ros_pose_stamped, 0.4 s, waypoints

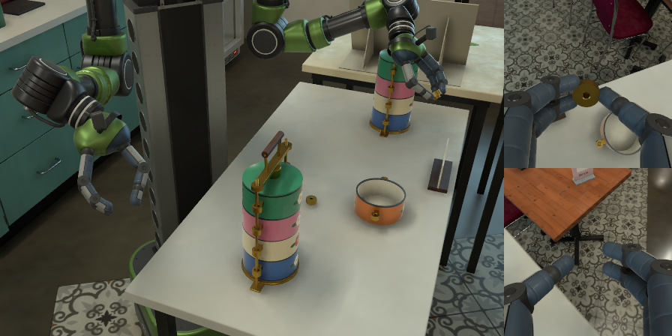R 580 -339 316, 77 -2 -64, -2 -100 0, 28, tips 0 -23 145, 12 23 147, -12 22 146. L 458 421 296, 72 20 -67, 27 -96 0, 18, tips 0 18 145, 12 -17 146, -12 -17 146. Base. Camera 1307 -454 842, -75 36 -55, 44 90 0
right_pose: {position: {x: 0.5799, y: -0.3386, z: 0.3161}, orientation: {x: 0.907, y: -0.011, z: 0.422, w: 0.004}}
right_gripper: {position: 0.0284}
right_thumb: {thumb_x: 0.0000, thumb_y: -0.0231, thumb_z: 0.1453}
right_index: {index_x: 0.0115, index_y: 0.0228, index_z: 0.1467}
right_middle: {middle_x: -0.0115, middle_y: 0.0220, middle_z: 0.1465}
left_pose: {position: {x: 0.4585, y: 0.4206, z: 0.2957}, orientation: {x: -0.905, y: -0.125, z: -0.403, w: 0.055}}
left_gripper: {position: 0.0181}
left_thumb: {thumb_x: 0.0000, thumb_y: 0.0182, thumb_z: 0.1447}
left_index: {index_x: 0.0115, index_y: -0.0168, index_z: 0.1458}
left_middle: {middle_x: -0.0115, middle_y: -0.0172, middle_z: 0.1461}
base: {forward: 0.0000, left: 0.0000, turn_left: 0.000}

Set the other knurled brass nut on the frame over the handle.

right_pose: {position: {x: 0.5810, y: -0.3381, z: 0.3158}, orientation: {x: 0.907, y: -0.011, z: 0.422, w: 0.004}}
right_gripper: {position: 0.0283}
right_thumb: {thumb_x: 0.0000, thumb_y: -0.0229, thumb_z: 0.1447}
right_index: {index_x: 0.0115, index_y: 0.0229, index_z: 0.1466}
right_middle: {middle_x: -0.0115, middle_y: 0.0224, middle_z: 0.1466}
left_pose: {position: {x: 0.4595, y: 0.4210, z: 0.2953}, orientation: {x: -0.905, y: -0.124, z: -0.402, w: 0.054}}
left_gripper: {position: 0.0036}
left_thumb: {thumb_x: 0.0000, thumb_y: 0.0148, thumb_z: 0.1437}
left_index: {index_x: 0.0115, index_y: -0.0144, index_z: 0.1452}
left_middle: {middle_x: -0.0115, middle_y: -0.0139, middle_z: 0.1452}
base: {forward: -0.0920, left: 0.0562, turn_left: 0.003}
